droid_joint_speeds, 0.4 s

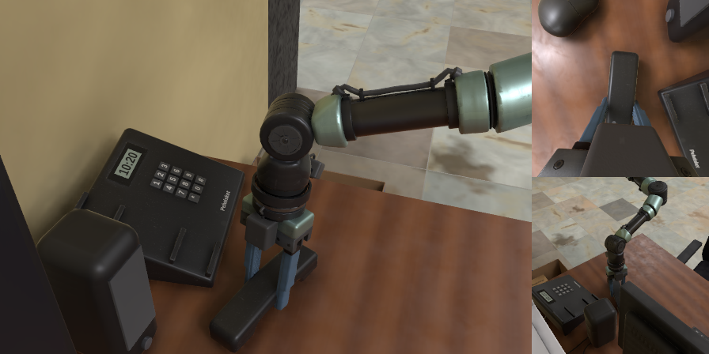R joints 3 88 105 78 -81 -70 -63, 472 -338 32, 16 -6 -98, -35 -94 0, 39. Torso joints 490. Camera 927 -196 645, -72 -23 -66, -30 95 0

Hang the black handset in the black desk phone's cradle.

[-0.03, 0.18, -0.11, 0.09, -0.17, 0.02, 0.53, 0.63, -0.004]
